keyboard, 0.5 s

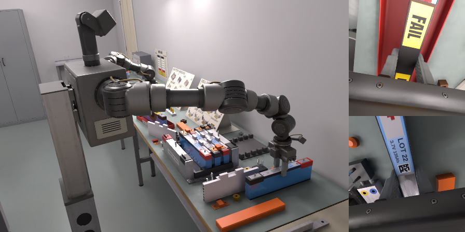R 393 654 981, 0 100 0, 36 0 -93, 32. L -195 649 1801, 0 100 0, 86 0 51, 32. Base. Camera 726, -3 36 93, 100 8 0

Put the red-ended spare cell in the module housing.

R> x15 L> z20
